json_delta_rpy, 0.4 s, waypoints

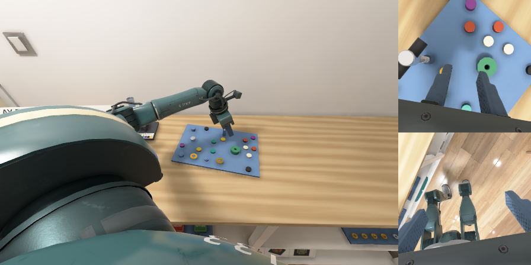R 372 -188 396, 0 0 -100, 0 -100 0, 110. L 542 351 97, 34 -21 -92, -51 -86 1, 36. Base. Head 46 42. Camera 87 60 555, 52 54 -67, 72 -69 0

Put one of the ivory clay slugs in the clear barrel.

{"right": {"position": {"x": 0.1, "y": -0.2, "z": -0.9}}, "left": {"position": {"x": 43.7, "y": -69.9, "z": -36.0}, "rotation": {"roll": -2.3, "pitch": -4.0, "yaw": 2.4}}, "base": {"forward": 0.1, "left": 0.5, "turn_left": 0.0}, "head": {"pan": -0.8, "tilt": 0.1}}
